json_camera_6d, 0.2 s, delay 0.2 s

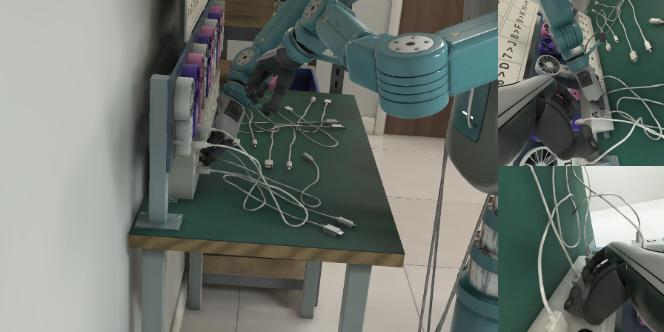R -96 -12 1464, -61 73 30, 3 40 -92, 7, tips 21 31 106, 19 61 108, 7 45 63. L 15 -103 1313, -41 89 18, 46 37 -81, 15, tips 17 -26 106, 17 -68 108, 6 -44 74. Base. Camera 605, 6 -92 -39
{"right": {"position": [-0.096, -0.012, 1.464], "rotation": [0.789, 0.555, 0.265, 0.028, 0.398, -0.917], "gripper": 0.007, "thumb": [0.021, 0.031, 0.106], "index": [0.019, 0.061, 0.108], "middle": [0.007, 0.045, 0.063]}, "left": {"position": [0.015, -0.103, 1.313], "rotation": [0.787, 0.250, 0.564, 0.460, 0.370, -0.807], "gripper": 0.015, "thumb": [0.017, -0.026, 0.106], "index": [0.017, -0.068, 0.108], "middle": [0.006, -0.044, 0.074]}, "base": [0.000, 0.000, 0.000]}

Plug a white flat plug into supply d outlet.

{"right": {"position": [-0.065, -0.028, 1.461], "rotation": [0.789, 0.555, 0.265, 0.028, 0.398, -0.917], "gripper": 0.016, "thumb": [0.018, 0.025, 0.106], "index": [0.017, 0.068, 0.108], "middle": [0.007, 0.044, 0.069]}, "left": {"position": [0.015, -0.104, 1.314], "rotation": [0.787, 0.250, 0.564, 0.460, 0.370, -0.807], "gripper": 0.016, "thumb": [0.017, -0.026, 0.106], "index": [0.018, -0.068, 0.108], "middle": [0.006, -0.044, 0.074]}, "base": [0.000, 0.000, 0.000]}
